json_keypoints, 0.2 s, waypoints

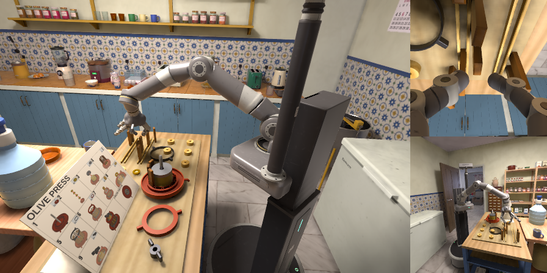R 724 339 154, 35 -21 -91, 64 76 7, 23, tips 0 -24 176, 30 125 157, 0 22 178, -30 125 157. Base. Camera -355 738 758, 66 -56 -49, -63 -77 3
{"arm": {"points": [682.0, 364.1, 263.2, 710.3, 322.7, 152.1, 737.8, 355.5, 155.2], "thumb": [0.0, -24.3, 175.6], "index": [30.3, 124.8, 156.8], "middle": [0.0, 21.8, 177.9], "ring": [-30.3, 124.9, 156.8]}, "base": [0.0, 0.0, 0.000]}

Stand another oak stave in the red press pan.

{"arm": {"points": [682.3, 364.2, 241.8, 713.0, 325.8, 131.0, 735.2, 352.0, 133.4], "thumb": [0.0, -20.3, 175.6], "index": [30.3, 125.4, 156.0], "middle": [0.0, 16.9, 177.9], "ring": [-30.3, 123.5, 157.6]}, "base": [1.2, 0.0, -0.001]}
